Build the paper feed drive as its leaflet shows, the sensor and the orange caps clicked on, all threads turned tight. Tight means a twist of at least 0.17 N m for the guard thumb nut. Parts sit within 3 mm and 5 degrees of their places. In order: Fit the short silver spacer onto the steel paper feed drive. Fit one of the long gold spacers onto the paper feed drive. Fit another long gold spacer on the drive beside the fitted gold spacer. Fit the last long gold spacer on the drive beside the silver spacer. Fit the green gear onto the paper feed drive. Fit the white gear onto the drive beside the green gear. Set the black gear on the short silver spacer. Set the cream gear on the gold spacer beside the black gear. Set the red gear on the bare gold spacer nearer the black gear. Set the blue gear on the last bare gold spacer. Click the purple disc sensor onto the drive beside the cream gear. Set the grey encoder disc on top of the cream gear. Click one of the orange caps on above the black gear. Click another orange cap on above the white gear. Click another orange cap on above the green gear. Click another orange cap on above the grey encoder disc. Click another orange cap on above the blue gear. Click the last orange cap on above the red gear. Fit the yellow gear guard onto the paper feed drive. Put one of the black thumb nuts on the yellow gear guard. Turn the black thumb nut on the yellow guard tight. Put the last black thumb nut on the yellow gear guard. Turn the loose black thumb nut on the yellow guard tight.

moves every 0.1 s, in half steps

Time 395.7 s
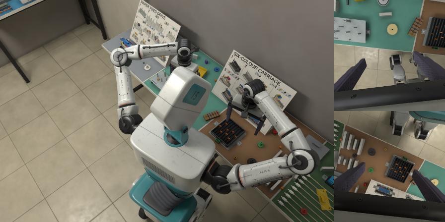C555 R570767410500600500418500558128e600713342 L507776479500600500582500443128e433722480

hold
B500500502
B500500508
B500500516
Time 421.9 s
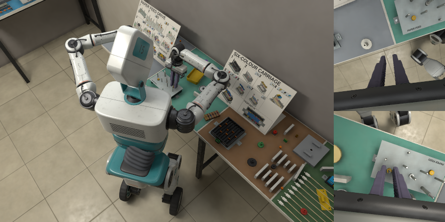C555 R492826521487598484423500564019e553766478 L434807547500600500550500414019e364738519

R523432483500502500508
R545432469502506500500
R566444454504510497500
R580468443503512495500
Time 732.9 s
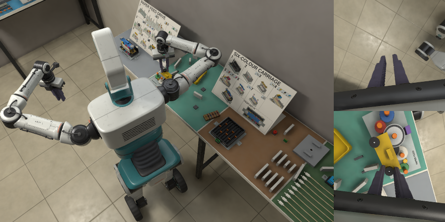C555 R478817546500600500400500495024e546762517 L327807488500600500598500478019e313741414

R500500500500610500500
R500500500500610500500
R502500500500610500500
R502500500500608502500
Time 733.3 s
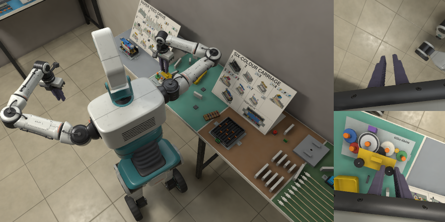C555 R478817546500600500430500571024e546763517 L327807488500600500598500478019e313741414

R502500500500608502500
R502500500500610500500
R502500500500610500500e502494498 Le500502500
R502500500500610500500
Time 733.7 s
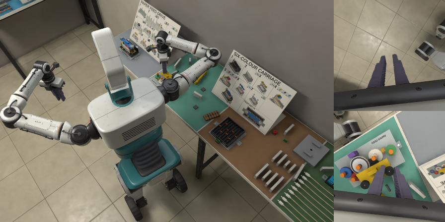C555 R478818546500600500505500600024e546762517 L327807488500600500598500478019e313742414

R502500500500610500500
R502500498500610500500
R502500498500610500500
R502500498500608500500
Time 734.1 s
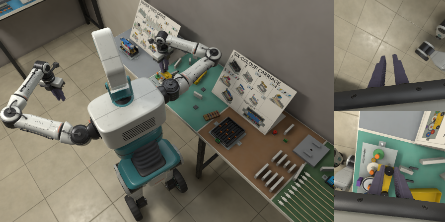C555 R478818546500600500578500563024e546762517 L327807488500600500598500478019e313742415

R502500498498608500500
R502500498498610500500
R502500498500610502500
R502500498500610502500
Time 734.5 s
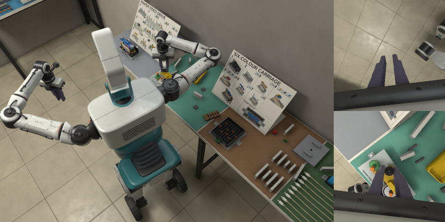C555 R478818546500600501599500484024e546763517 L327807488500600500598500478019e313742414

R502500498498610500500e502494498
R500500498498608500500
R500500498500608500500
R500500498500610500500
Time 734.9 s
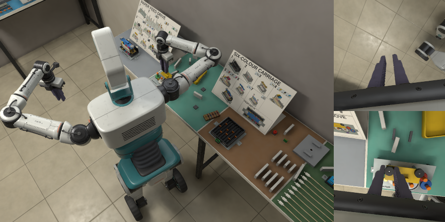C555 R479818546500600500555500416024e546762517 L327807488500600500598500478019e313741415

R500500498500610502500
R500500498500602502500
R500500498500562500500
R500500498500522500500
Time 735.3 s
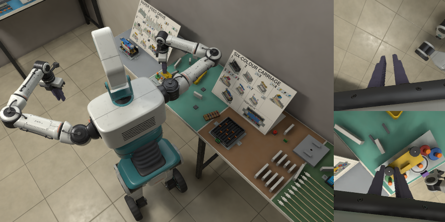C555 R479818546500600500492500400024e546762517 L327807488500600500598500478019e313741415

hold
hold
R500500498500498500510
R500500498500498500506
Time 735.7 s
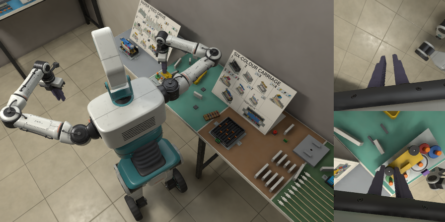C555 R479818546500600500487500401024e546762517 L327807488500600500598500478019e313741415

hold
R500500500
R500500500500492500500
R500500500500454500500
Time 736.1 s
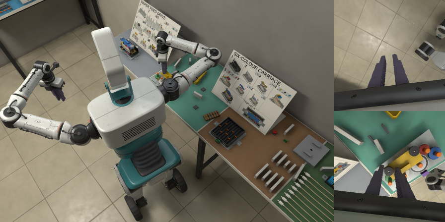C555 R478818546500600500495500400030e546762517 L327807488500600500598500478019e313741414

R500500500500412500500
R500500500500394500500
R500500500500390500500
R500500502500390500500
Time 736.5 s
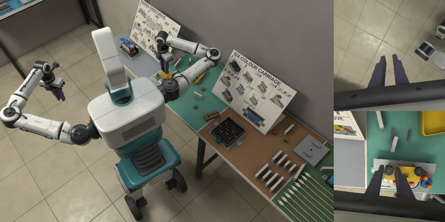C555 R478818546500600500568500427030e546763516 L327807488500600500598500478019e313741414

R500500500500390500500
R500500500500390500500
R500500500500392500500
R500500500502392500500
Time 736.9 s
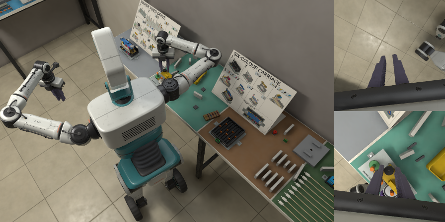C555 R479818546500600500600500501030e546763517 L327807488500600500598500478019e313741415

R500500500502390500500
R500500500500390500500
R500500500500390500500e500494500
R498500500500392500500
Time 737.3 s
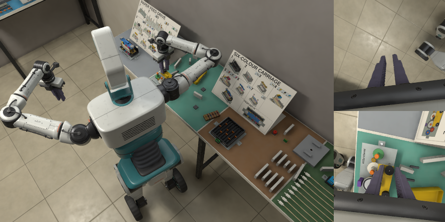C555 R478817546500600500566500575030e546763516 L327807488500600500598500478019e313741415

R500500500500392500500
R500500500500390500500
R500500500500390500500
R500500500500390500500
